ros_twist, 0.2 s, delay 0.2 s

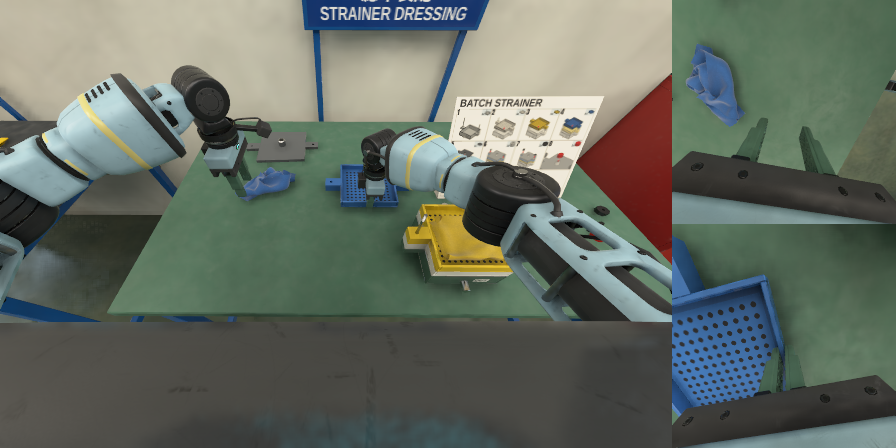R 625 -109 25, 0 0 -100, -100 1 0, 6. L 548 225 184, 1 0 -100, -100 -1 -1, 45. Base. Head 0 54. Camera 149 0 573, 58 0 -81, 0 -100 0

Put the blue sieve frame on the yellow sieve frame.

right_twist: {linear: {x: -0.025, y: 0.009, z: 0.149}, angular: {x: 0.00, y: 0.00, z: 0.00}}
right_gripper: {position: 0.000}
left_twist: {linear: {x: 0.000, y: 0.000, z: 0.000}, angular: {x: 0.00, y: 0.00, z: 0.00}}
left_gripper: {position: 0.045}
cmd_vel: {linear: {x: 0.000, y: 0.000}, angular: {z: 0.00}}
head: {pan: 0.00, tilt: 0.00}
